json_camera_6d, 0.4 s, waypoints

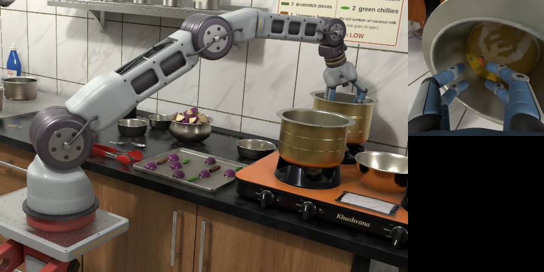R 436 -88 1521, 37 82 45, -93 32 18, 38, tips 18 -27 147, 18 26 147, -18 24 145, -18 -23 145. Camera 509, 6 -96 -27
{"arm": {"position": [0.436, -0.088, 1.521], "rotation": [-0.003, 0.484, -0.875, -0.931, 0.319, 0.179], "gripper": 0.038, "thumb": [0.018, -0.027, 0.147], "index": [0.018, 0.026, 0.147], "middle": [-0.018, 0.024, 0.145], "ring": [-0.018, -0.023, 0.145]}}

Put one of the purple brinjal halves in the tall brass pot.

{"arm": {"position": [0.403, -0.158, 1.489], "rotation": [-0.060, 0.440, -0.896, -0.945, 0.264, 0.193], "gripper": 0.038, "thumb": [0.018, -0.027, 0.146], "index": [0.018, 0.027, 0.147], "middle": [-0.018, 0.027, 0.147], "ring": [-0.018, -0.027, 0.147]}}
